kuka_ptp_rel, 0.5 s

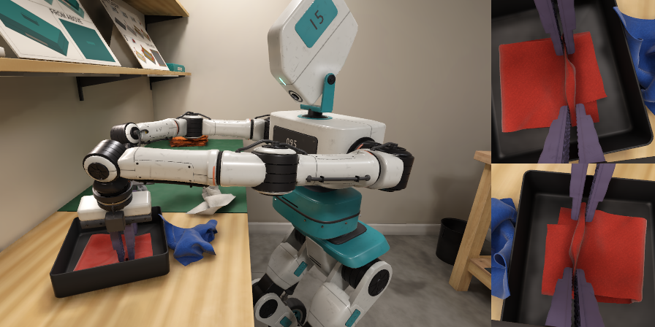R joints 93 27 -88 68 -76 76 -38, 593 -85 45, 8 37 -93, 98 -20 0, 5. L joints 96 -1 -97 29 -65 87 -72, 615 16 45, -5 -27 -96, -98 20 -1, 10. Torso joints 224. Base. Camera 631 612 443, -45 -84 -31, -88 47 2

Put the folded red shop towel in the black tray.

R: PTP_REL {A1 0.36, A2 0.11, A3 0.09, A4 0.39, A5 0.04, A6 0.30, A7 0.41}
R: GRIP(0.0)
L: PTP_REL {A1 0.58, A2 1.11, A3 0.06, A4 2.35, A5 0.01, A6 -0.12, A7 1.24}
L: GRIP(4.9)
